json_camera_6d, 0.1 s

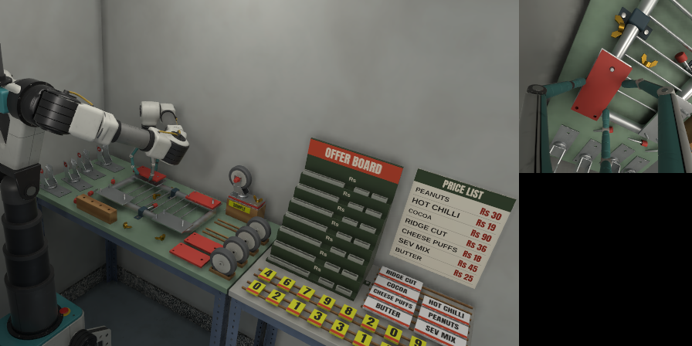R -494 2 1894, -14 88 45, -48 33 -81, 76, tips 0 -50 199, 36 22 199, -35 21 199. Base. Camera 981, 13 -88 -45
{"arm": {"position": [-0.494, 0.002, 1.894], "rotation": [0.866, 0.330, -0.375, -0.479, 0.332, -0.813], "gripper": 0.076, "thumb": [0.000, -0.050, 0.199], "index": [0.036, 0.022, 0.199], "middle": [-0.035, 0.021, 0.199]}, "base": [0.000, 0.000, 0.000]}

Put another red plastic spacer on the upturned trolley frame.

{"arm": {"position": [-0.497, 0.015, 1.900], "rotation": [0.866, 0.330, -0.375, -0.478, 0.334, -0.812], "gripper": 0.060, "thumb": [0.000, -0.034, 0.198], "index": [0.031, 0.010, 0.198], "middle": [-0.032, 0.011, 0.198]}, "base": [0.000, 0.000, 0.000]}
